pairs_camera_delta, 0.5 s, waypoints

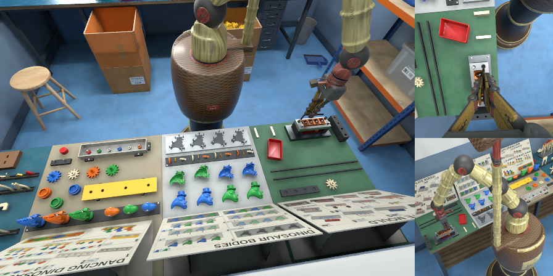R 456 -108 897, -9 57 82, -10 -82 56, 4. Base. Camera 800, 2 -56 -83

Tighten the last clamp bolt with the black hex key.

position x=+85 y=-8 z=-11 rotation rx=-2.3 ry=+25.2 rz=+15.3 grip=-4 | base forward=+0 left=+0 turn_left=+0.0
